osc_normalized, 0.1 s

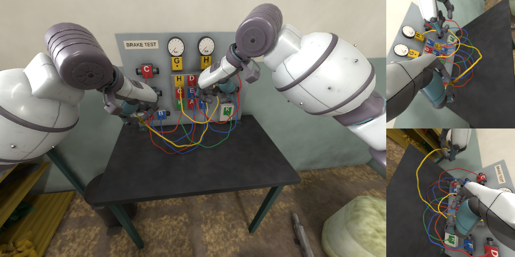R 742 -108 292, 33 -26 -91, 38 92 -12, 10, tips 24 37 133, 26 80 136, 9 54 93. L 674 152 268, 23 30 -93, -72 69 4, 0, tips 24 -43 133, 27 -71 136, 9 -56 79. Base. Head -3 38. Camera 255 -4 557, 79 -3 -62, -4 -100 0

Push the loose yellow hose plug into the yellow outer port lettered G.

[0.000, 0.000, 0.000, 0.000, 0.000, 0.000, 0.83, 0.000, 0.000, 0.000, 0.000, 0.000, 0.000, 0.000, 0.000, 0.000, 0.073, -0.080, 0.031, 0.029, 0.009, -0.094, 1.00, 0.000, 0.000, 0.000, 0.000, 0.000, 0.000, 0.000, 0.000, 0.000, 0.000, 0.000, 0.000, 0.000, 0.000]
